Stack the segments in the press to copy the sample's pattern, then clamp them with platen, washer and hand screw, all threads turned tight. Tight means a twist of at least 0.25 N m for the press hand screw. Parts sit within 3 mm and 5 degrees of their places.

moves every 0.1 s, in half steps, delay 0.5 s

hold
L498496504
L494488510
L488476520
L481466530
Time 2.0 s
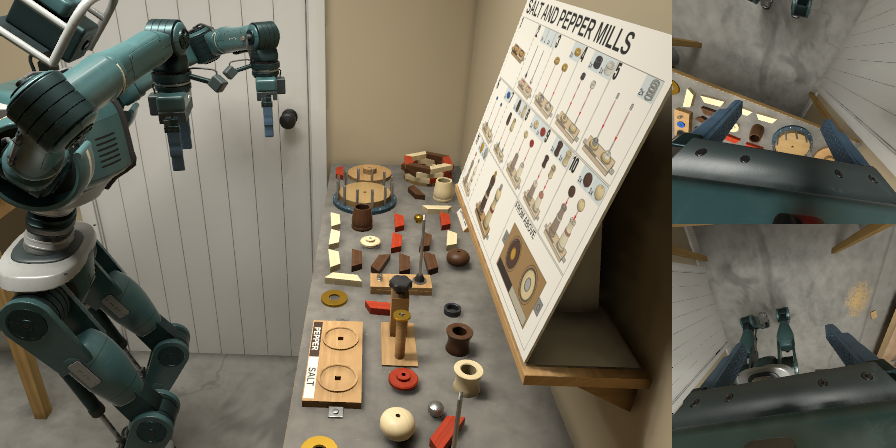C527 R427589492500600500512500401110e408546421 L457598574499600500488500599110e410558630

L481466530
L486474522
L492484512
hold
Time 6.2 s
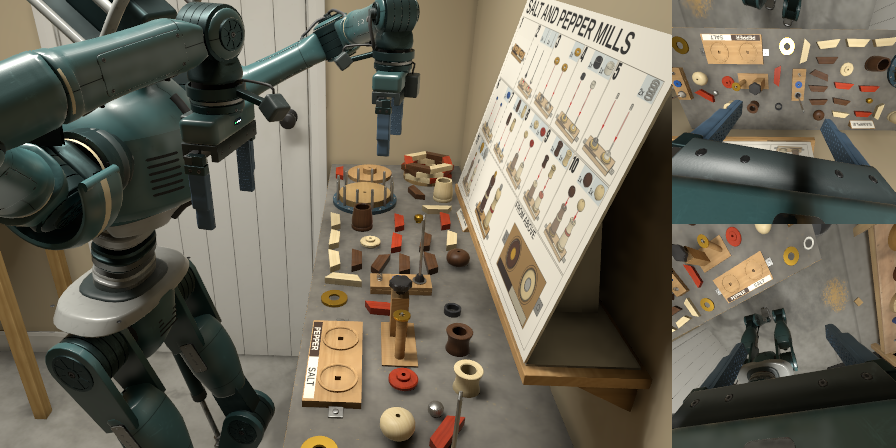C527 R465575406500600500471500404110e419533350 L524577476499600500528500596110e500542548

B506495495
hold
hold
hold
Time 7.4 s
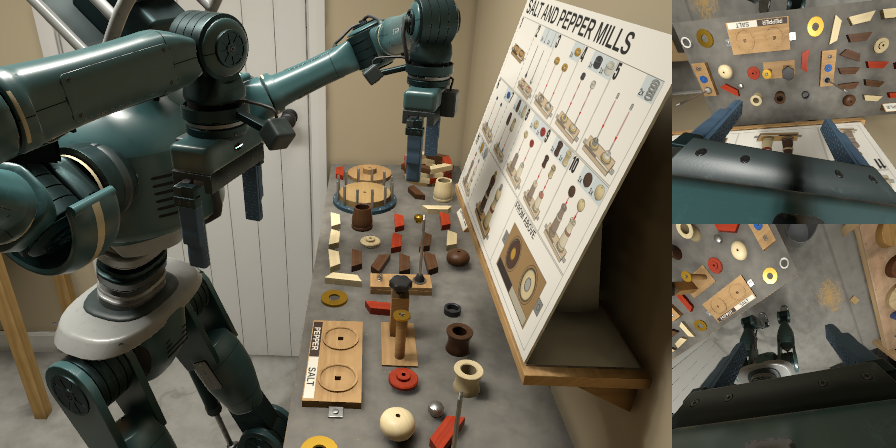C527 R468575386500600500463500407110e418533333 L533577451499600500535500594108e517542522

L503596418489446501464
L502600416488444499500e513532446
L504600415489444497500e509530439
L503602413489442497500e507536434
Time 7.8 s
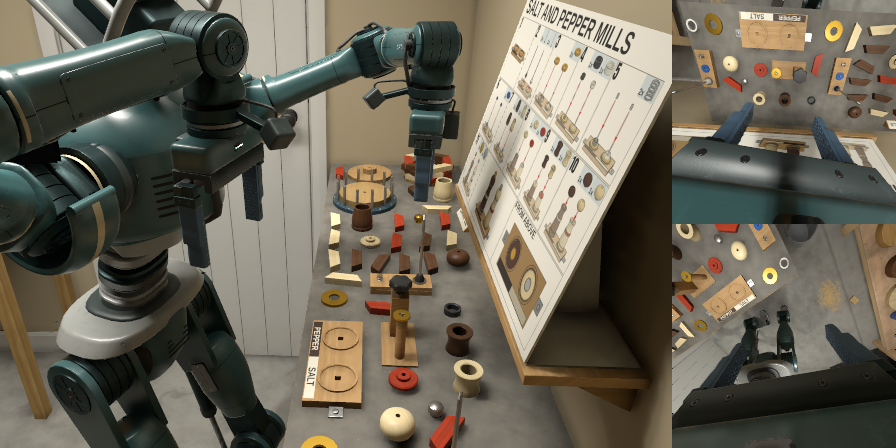C527 R469575386500600500463500407110e418532333 L533588442499600497515504599072e520546517

L505600414488442495500
L506600416490444494500
L505596419490446494500
L506592423490448494500
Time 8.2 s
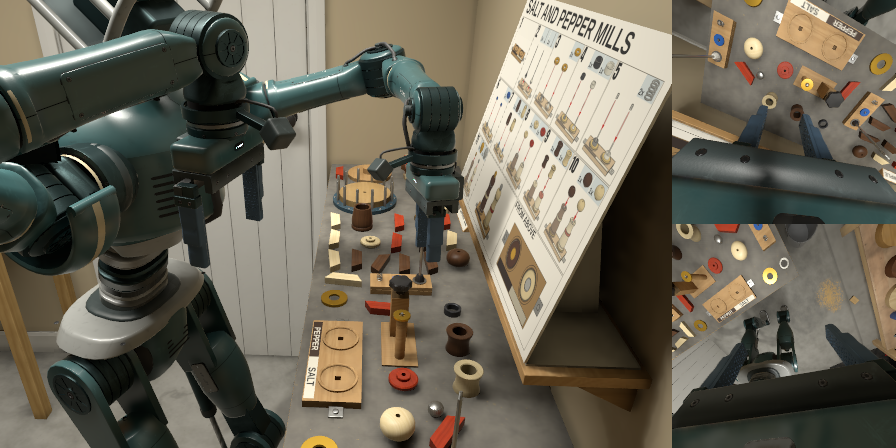C527 R469575386500600500463500407110e418532333 L534606427501600491480510598041e522551508

L506582436492458493500
L508568453495470494500
L508550471498482496500
L506532486499492498500
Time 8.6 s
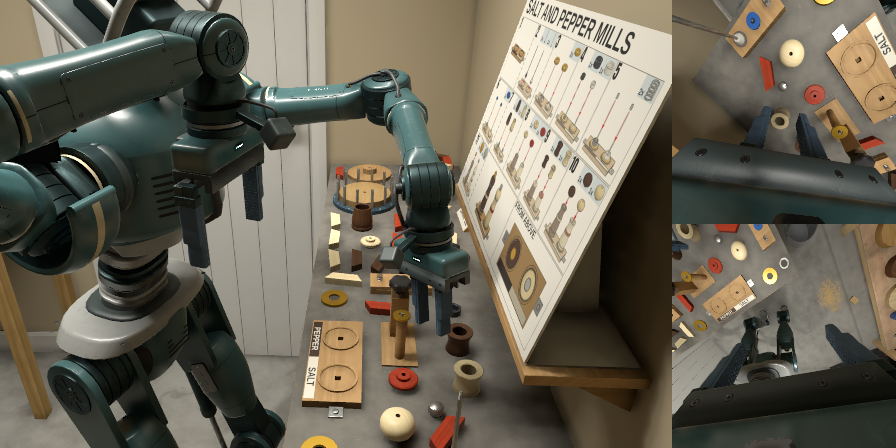C527 R469575386500600500463500407110e418532333 L535630406511599486439517577036e522562488

L504516495
hold
hold
hold
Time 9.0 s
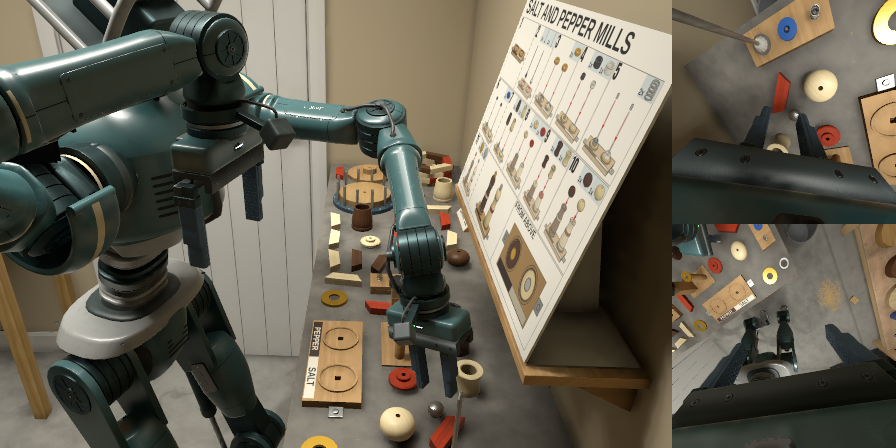C527 R469575386500600500463500407110e418532333 L536645396517598487423522560036e518571476

hold
L504512498
L506528495
L509548491499498498500
L512560489
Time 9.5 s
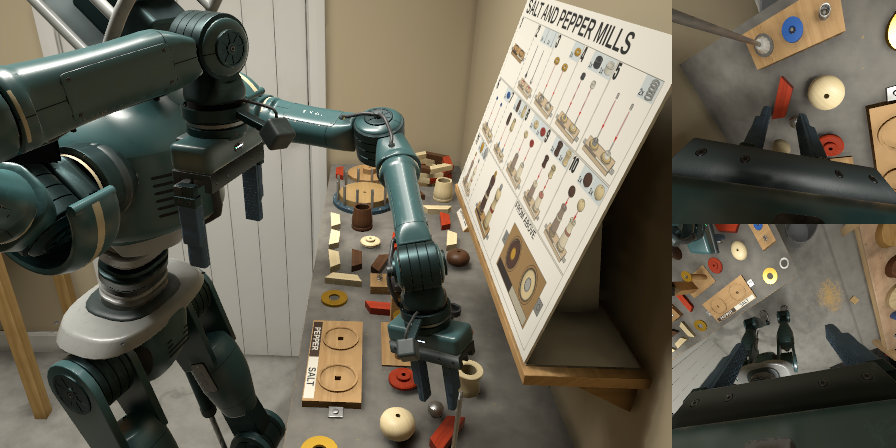C527 R469575386500600500463500407110e418532333 L537647395518597486423522559036e518572475

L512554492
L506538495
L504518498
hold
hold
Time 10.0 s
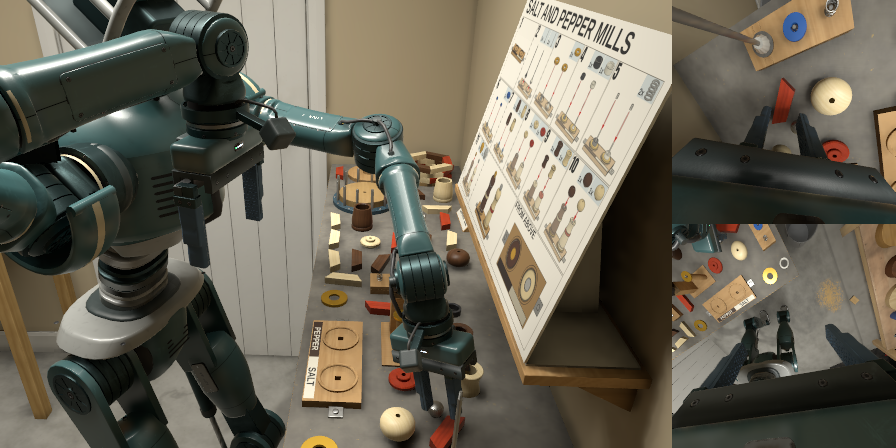C527 R469575386500600500463500407110e418532333 L538654394518597486422523558036e516578472

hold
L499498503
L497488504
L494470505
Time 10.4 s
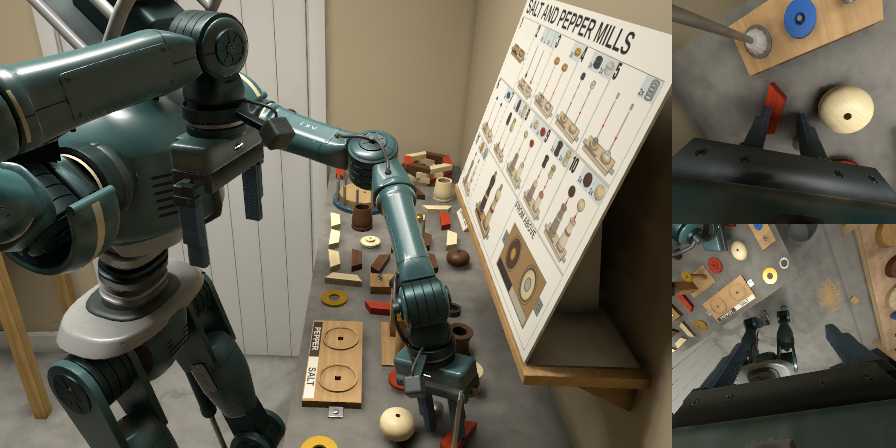C527 R468575386500600500463500407110e418532333 L539660393519597486422523558036e515581470

L492452506
L490444507
L490448507
L492462506
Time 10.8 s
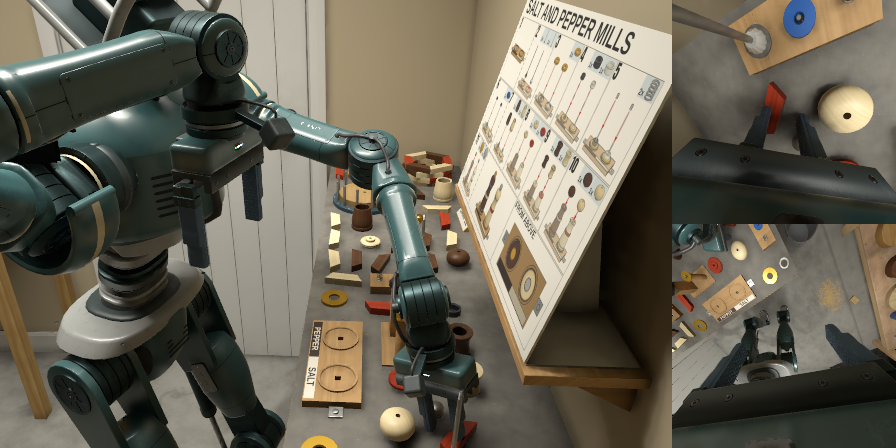C527 R469576386500600500463500407110e418532333 L539660393519597486422523558036e515581470

L495476503
L498488501
hold
hold
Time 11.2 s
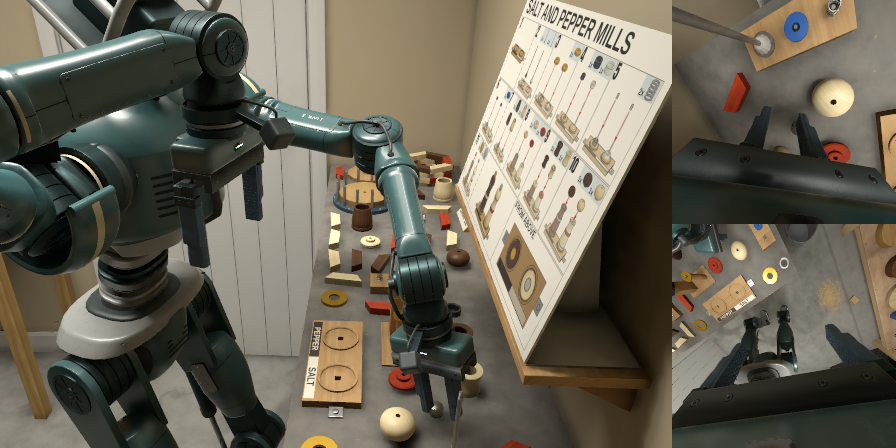C527 R468575386500600500463500407110e418532333 L538650395519597486422524558036e517575473

hold
hold
hold
hold
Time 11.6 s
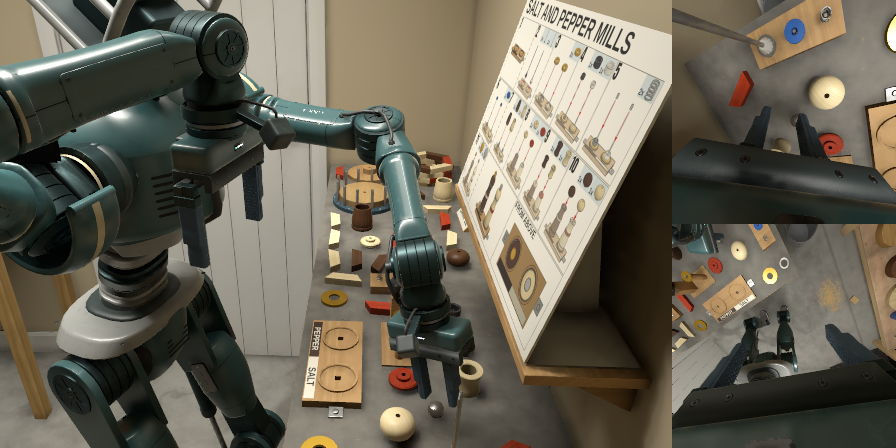C527 R469575386500600500463500407110e418532333 L537645395519597486422523558036e518572475

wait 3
L494492505500502500500
L486484516500504500500
L469482536500510500500e515472542
L450488557498514501500e519468560
L430496579498520501500
L415500593500524500500
L411500602500528500500
L414500605498528501500
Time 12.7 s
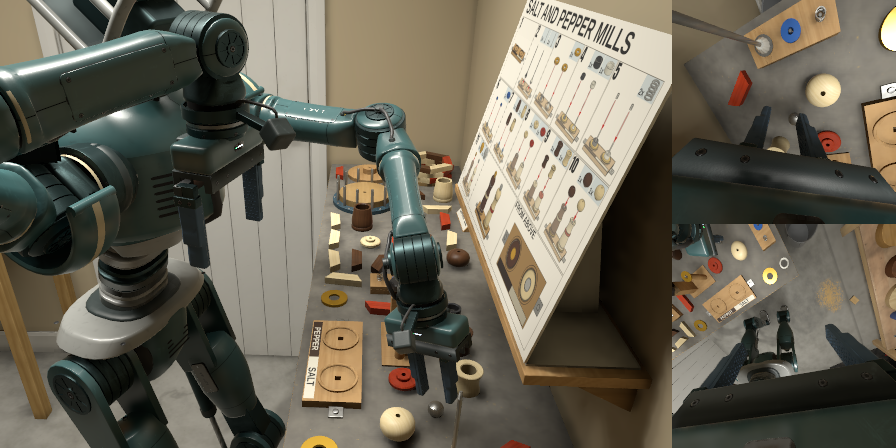C527 R469575386500600500463500407110e418532333 L535644397518597486423523560036e519570477

L422500612498532501500
L436500620497538499500e493484609
L453500627497544499500
L468500631497546499500
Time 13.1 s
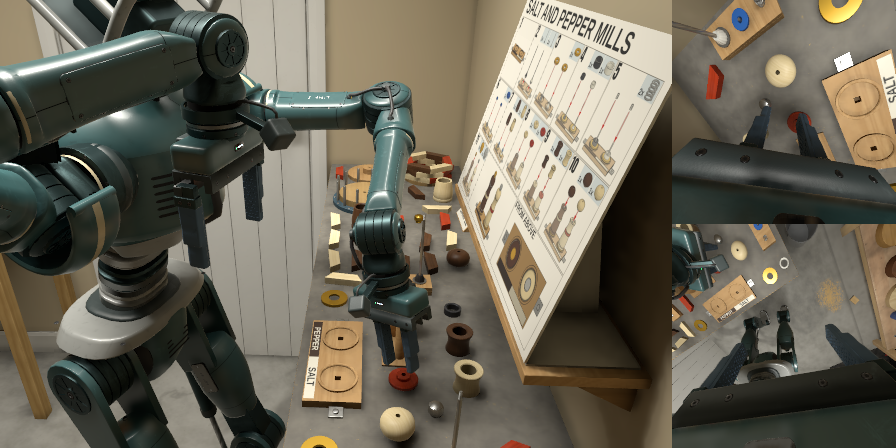C527 R469575386500600500463500407110e418533333 L522642412517597483432524569036e523564492

L494500624497548499500
L518500619497550499500
L548502602497548499500
L573502582497544499500e428520593
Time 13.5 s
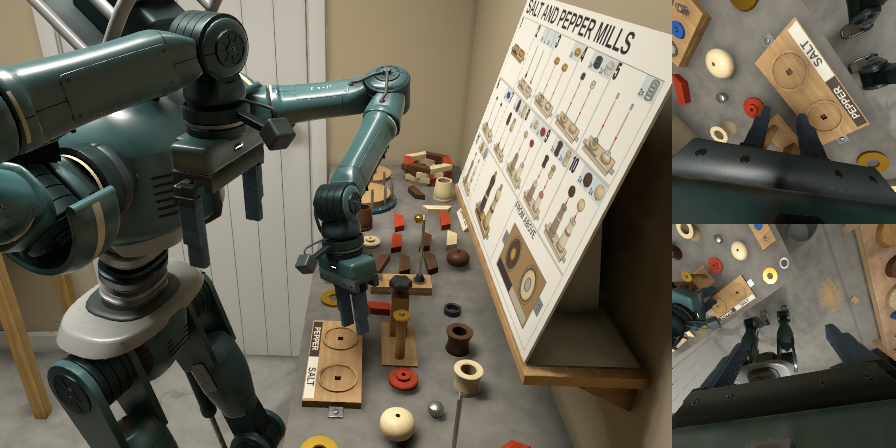C527 R469575386500600500463500407110e418532333 L506642436514596477451527583036e524561514

L581506562500538500500e453528558
L576510547500530500500e473532532
L554518531500522500500e492516511
L530524514499512498500
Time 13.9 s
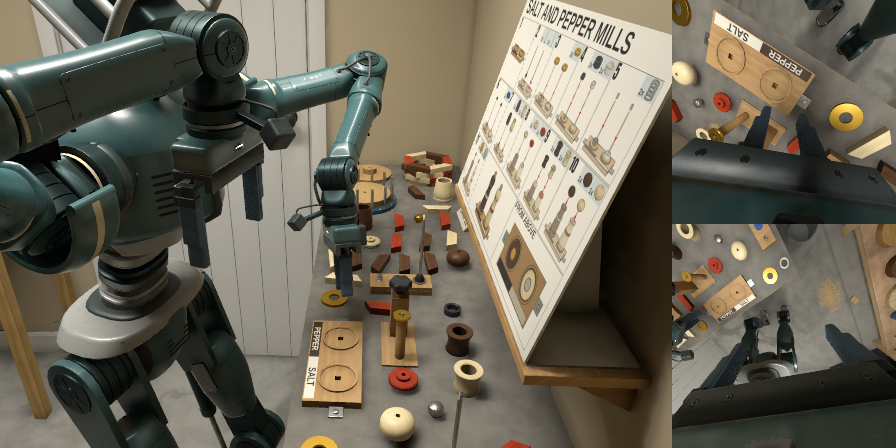C527 R469575386500600500463500407110e418532333 L504642462505596471483529594036e512560547

L512518501
hold
L500500500502500499500
hold
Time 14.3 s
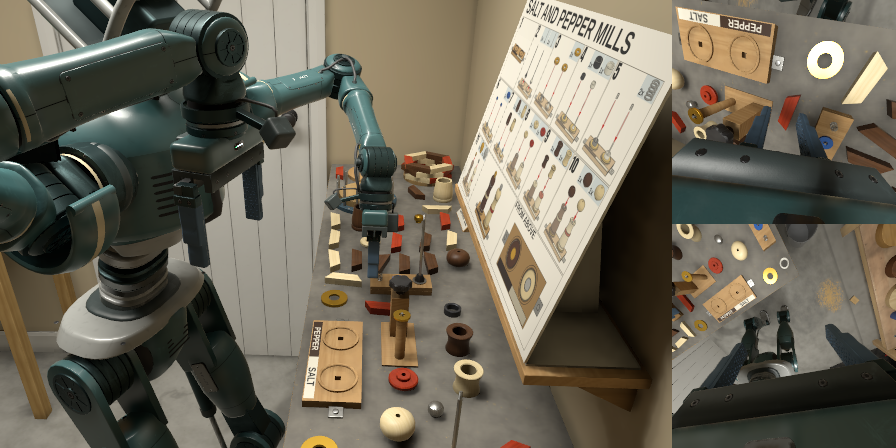C527 R469575386500600500463500407110e418532333 L519643477496595469509531595036e501566562

L500500500
hold
hold
L501508497
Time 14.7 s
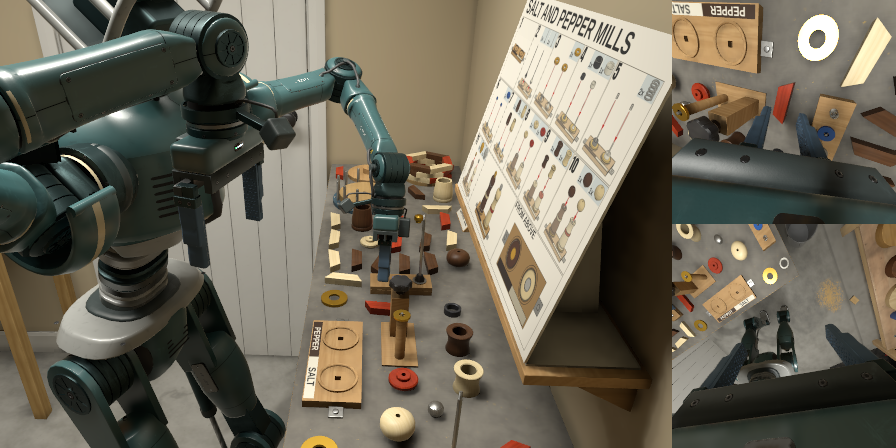C527 R469575386500600500463500407110e418533333 L523647478495595469515532594036e502567561

L503516492
L503530485e517518485
L503542480
L500550482
L500546482
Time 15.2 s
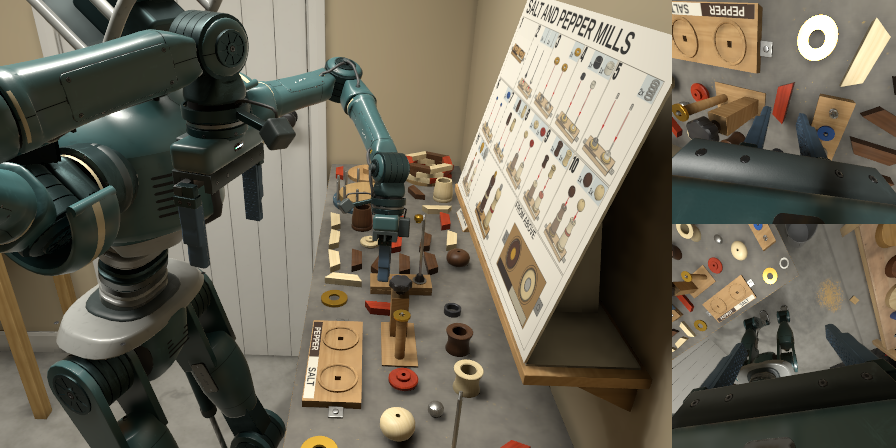C527 R468575386500600500463500407110e418533333 L523647478495595469515531594036e502567561

L498534487
L499524494
hold
L500504500
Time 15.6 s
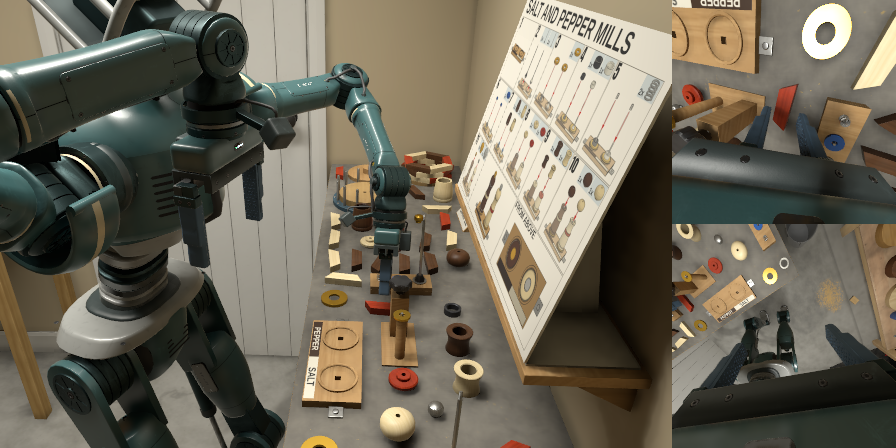C527 R469575386500600500463500407110e418532333 L524654475495595469515531594036e505569558

hold
hold
L500500500500500500464
hold
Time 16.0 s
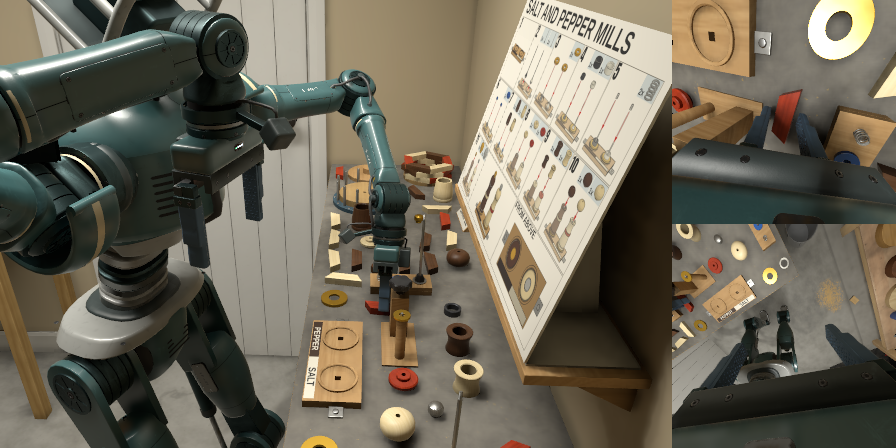C527 R469575386500600500463500407110e418532333 L523661472495595469515531594036e508572553

hold
hold
hold
hold
L500490500
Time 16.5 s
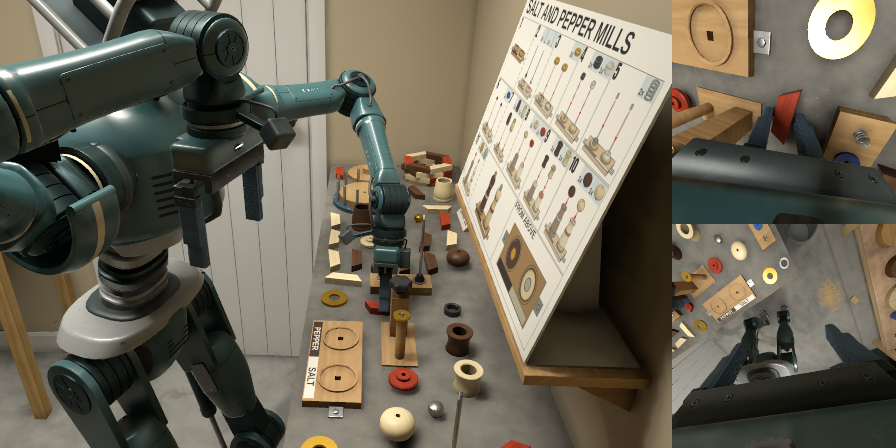C527 R469575386500600500463500407110e418532333 L524661472495595469515531594027e509572553

L500474500
L500446500
L498426505
L492428524
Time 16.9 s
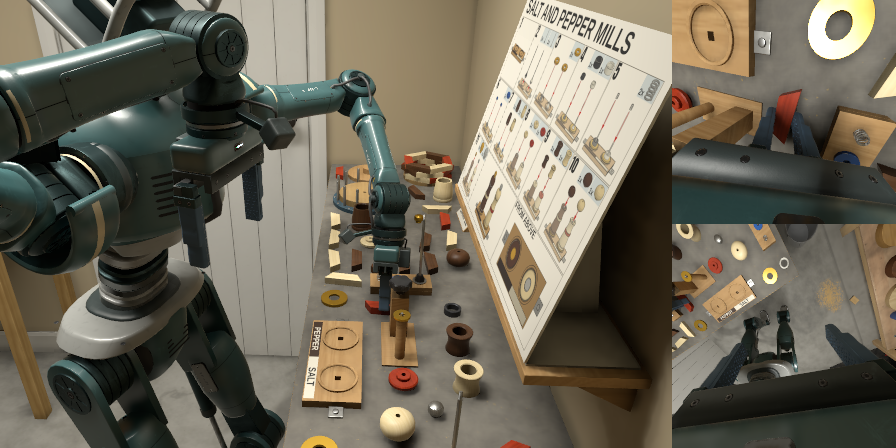C527 R468575386500600500463500407110e418532333 L524661473495595469515531594024e509572553

L484442548
L474466581
L465486608
L461498621500496500500
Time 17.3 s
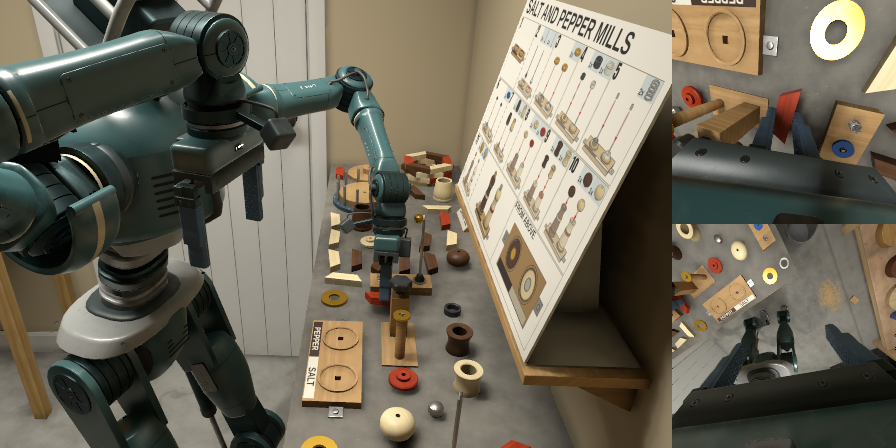C527 R469575386500600500463500407110e418532333 L523650473496595469515531594024e506569557

L463502625501490502500
L470502626501470502500e343540549
L479502621501446502500e342544529
L492502612501420502500e356534513
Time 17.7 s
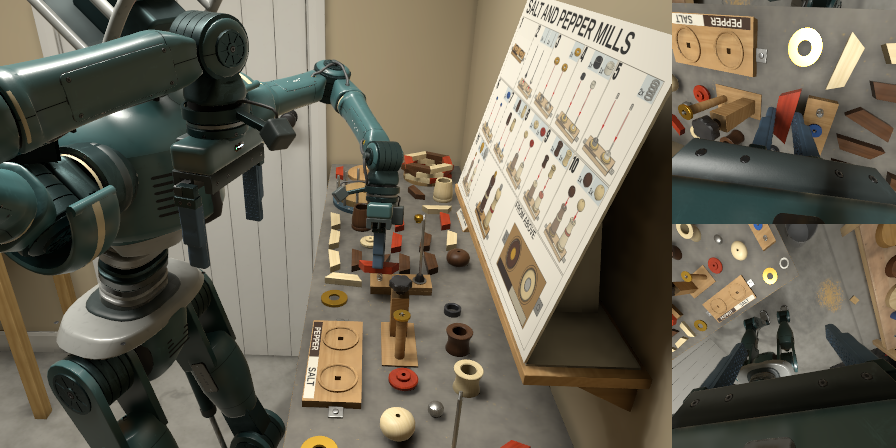C527 R469575386500600500463500407110e418532333 L519642486495595469515531594024e495569567

L503502602503402501500e381520500
L508502595503394501500e400518493
L510500594500390500500e415516487
L508500595500390500500e435512486
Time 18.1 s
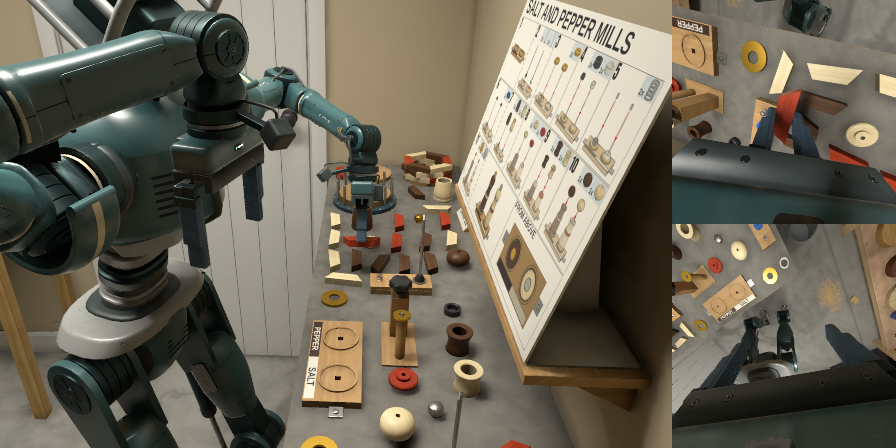C527 R469576386500600500463500407110e418533333 L512642512500595468500532595024e464576581

L506502596501390502500e449514488
L505500594501390502500e468514490
L507500593500390500500e485516492
L510500589502390499500e504516498
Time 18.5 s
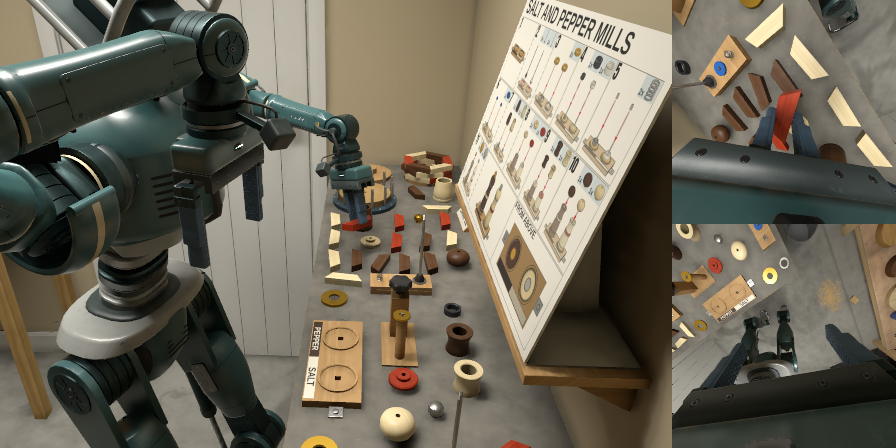C527 R469575386500600500463500407110e418533333 L513642533520595476438531572024e438582582

L512502586501390502500e524516503
L520502582500390500500e547510508
L523500576502392499500e559506510
L524500573503392501500e568506510
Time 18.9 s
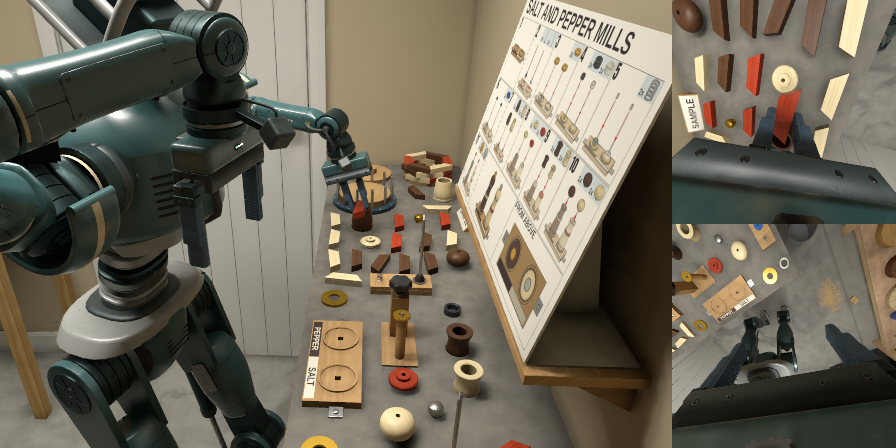C527 R469575386500600500463500407110e418532333 L514642556530595501405530495024e426586579

L525500570500392500500e572500508
L526500568500394500500e575494506
L523500562500398500500e573490503
L518500552502414499500e561488500
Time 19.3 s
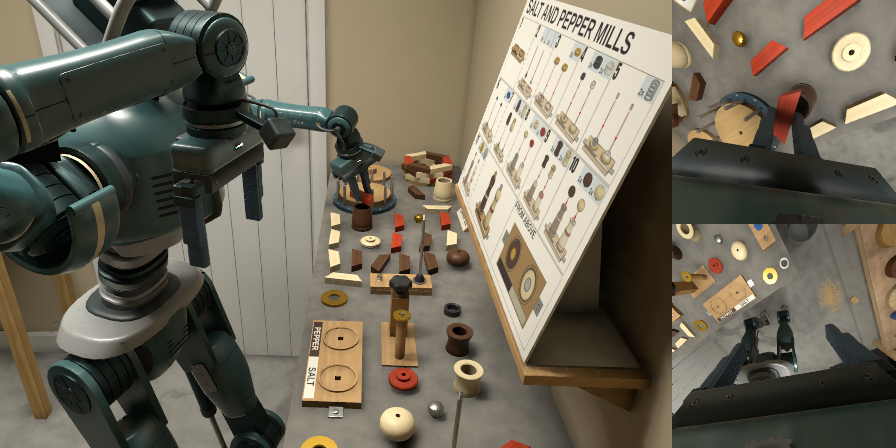C527 R469575386500600500463500407110e418532333 L517642572522595521431530434024e431588580

L513500543502432499500e550476501
L510502529502452499500e537474501
L506502517502470499500
L504500507
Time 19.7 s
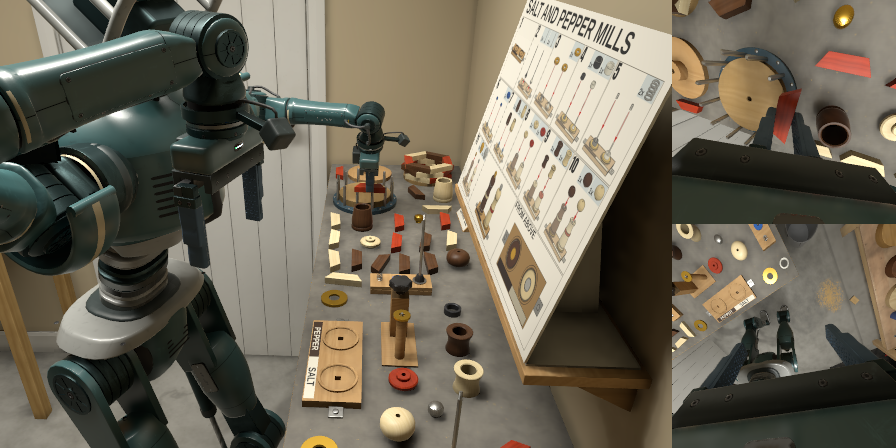C527 R469575386500600500463500407110e418532333 L523642588497595530507530405024e450588582

L501500502500496500500
hold
hold
hold
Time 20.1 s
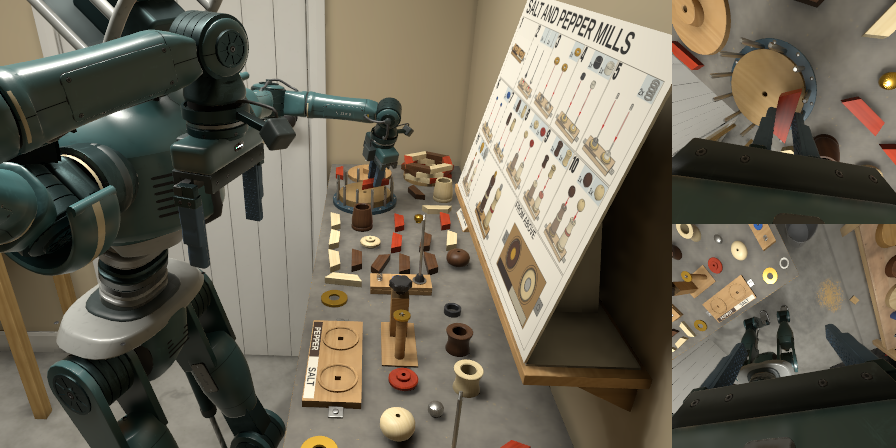C527 R469575386500600500463500407110e418532333 L525642594486595528542531415023e458583582

hold
hold
L500498500495500498500
L501498497492500497500
L503498496484500495500
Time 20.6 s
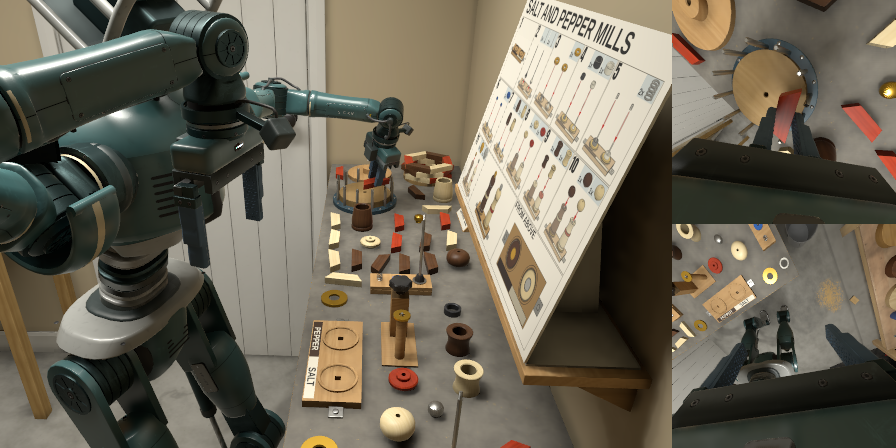C527 R469575386500600500463500407110e418532333 L525642595486595527544531415023e458583582

L504498495480500492500
L504498495483500493500
L502500495489500497500
L501500497495500498500
L500500500497500499500
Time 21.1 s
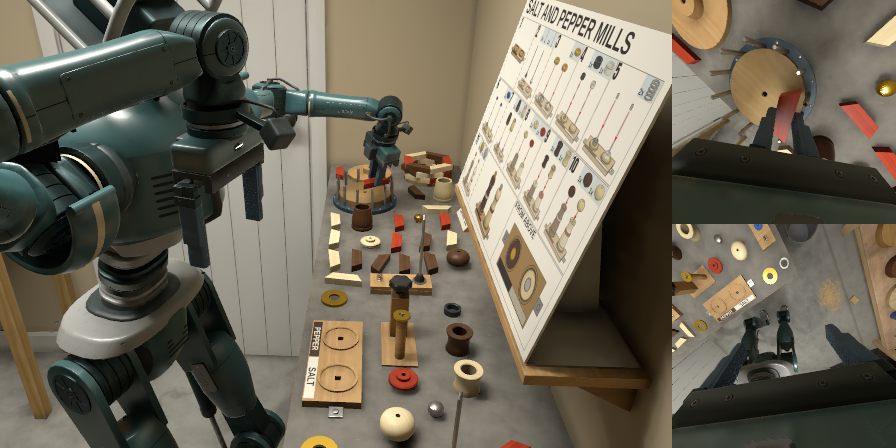C527 R469575386500600500463500407110e418532333 L526642594488597521544524414023e457584582

hold
hold
hold
hold
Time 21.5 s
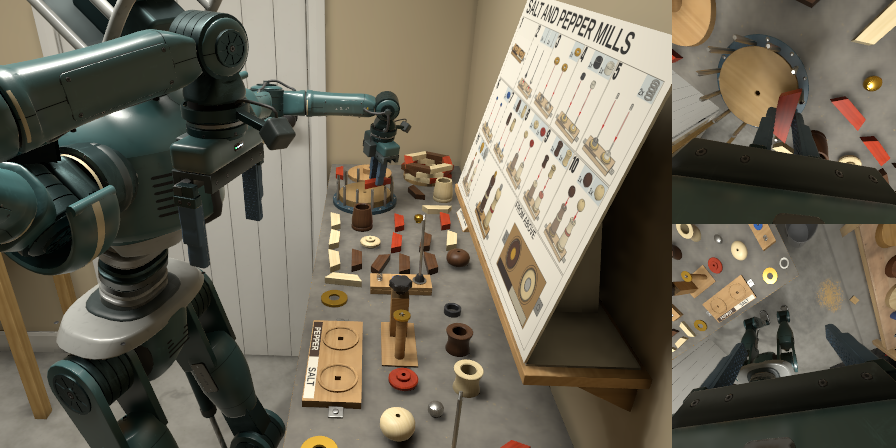C527 R469575386500600500463500407110e418532333 L526642593491599512545515412023e456585582

hold
L500506500501498502500
L500516500
L500532500501500502500
L498542501
L500536500e504506498
L499526498
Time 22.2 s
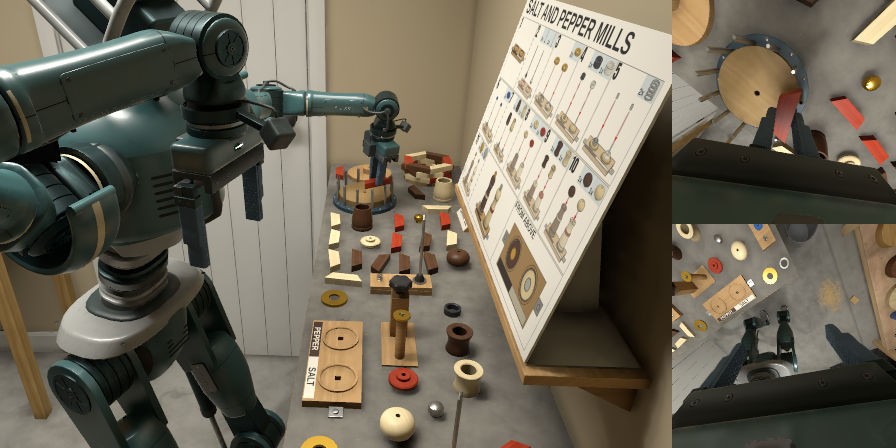C527 R469575386500600500463500407110e418532333 L526642593491599512545514412023e456585582

L501518497
L502512499
L502506499
hold
